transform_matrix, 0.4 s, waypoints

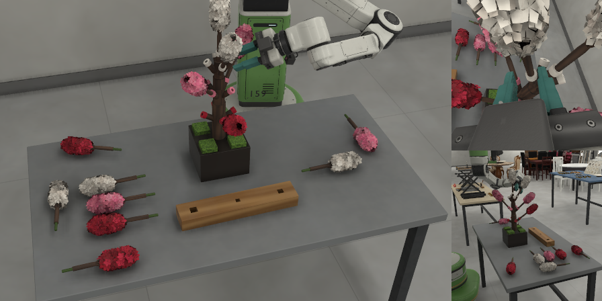R 629 -132 1117, -5 -91 -42, -80 -21 56, 32. Base. Camera 2104 -192 2005, -77 2 -63, 1 100 1
matrix: 0.600 -0.798 -0.050 0.629 -0.360 -0.214 -0.908 -0.132 0.714 0.563 -0.416 1.117; gripper: 0.032
base: 0.000 0.000 0.000

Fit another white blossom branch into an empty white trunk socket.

matrix: 0.518 -0.854 -0.043 0.622 -0.563 -0.302 -0.769 -0.033 0.644 0.422 -0.638 1.018
